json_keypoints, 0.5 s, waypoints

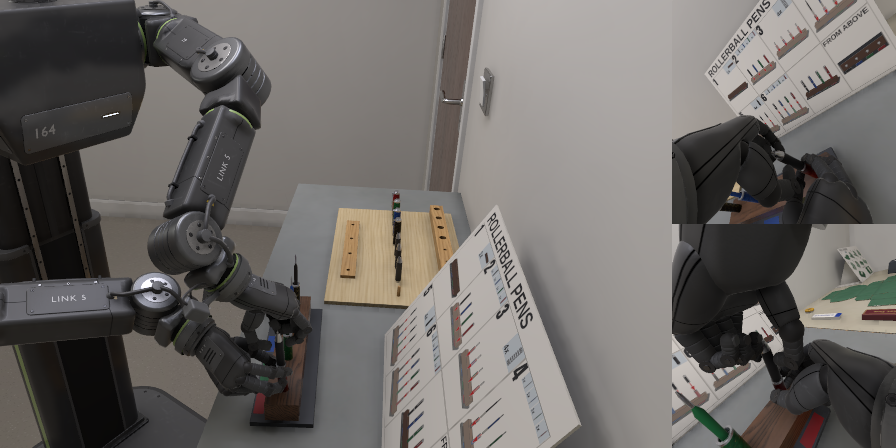R 581 -39 72, 49 69 -53, 82 -58 0, 7, tips 13 29 104, 21 47 105, 4 50 105, -9 36 47, -18 35 43. L 578 -37 112, 3 6 -100, -69 -72 -6, 9, tips 15 -24 90, 15 -55 91, 6 -37 62, -8 -34 55, -18 -33 50. Base. Camera 977 -480 616, -51 73 -46, 81 58 2
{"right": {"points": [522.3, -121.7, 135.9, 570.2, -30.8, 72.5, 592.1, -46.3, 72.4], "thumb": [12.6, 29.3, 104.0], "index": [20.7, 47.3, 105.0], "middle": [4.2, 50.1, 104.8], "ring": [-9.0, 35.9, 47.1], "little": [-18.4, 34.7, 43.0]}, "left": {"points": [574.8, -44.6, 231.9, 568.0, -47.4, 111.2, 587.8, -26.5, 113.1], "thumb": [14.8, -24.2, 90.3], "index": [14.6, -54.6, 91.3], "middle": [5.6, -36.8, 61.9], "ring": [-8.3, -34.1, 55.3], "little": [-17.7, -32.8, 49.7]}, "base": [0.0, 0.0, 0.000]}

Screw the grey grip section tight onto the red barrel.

{"right": {"points": [521.0, -122.7, 135.9, 571.5, -33.7, 72.4, 587.8, -45.2, 72.4], "thumb": [14.0, 44.8, 98.5], "index": [17.6, 37.9, 101.4], "middle": [4.2, 43.0, 101.8], "ring": [-9.2, 36.1, 47.0], "little": [-18.1, 34.7, 43.0]}, "left": {"points": [574.5, -46.7, 235.9, 572.2, -47.9, 115.4, 584.9, -29.9, 117.0], "thumb": [14.8, -27.5, 90.4], "index": [15.4, -51.5, 91.6], "middle": [5.6, -36.8, 62.0], "ring": [-8.3, -34.1, 55.4], "little": [-17.3, -32.6, 49.4]}, "base": [0.1, 0.0, 0.000]}
